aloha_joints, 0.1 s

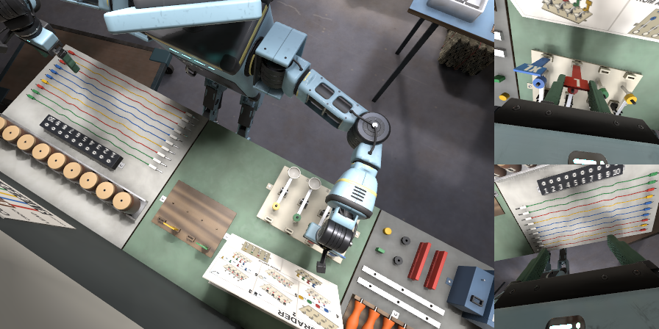R joints 144 67 -84 115 -62 115 -125, 362 -338 381, 0 0 -100, 0 -100 0, 110. L joints 116 82 -97 81 91 -86 -2, 433 614 132, 1 0 -100, -2 -100 0, 43. Torso joints 443. Base. Camera 584 440 1107, -27 -15 -95, -48 88 0
[2.018, 1.436, -1.694, 1.417, 1.586, -1.501, -0.041, 0.39, 2.516, 1.166, -1.469, 2.007, -1.077, 2.011, -2.177, 1.00, 0.443, 0.000, 0.000, 0.000]

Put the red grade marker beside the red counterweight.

[2.008, 1.420, -1.696, 1.396, 1.589, -1.490, -0.045, 0.30, 2.516, 1.163, -1.469, 2.005, -1.078, 2.010, -2.177, 1.00, 0.443, 0.000, 0.000, 0.000]
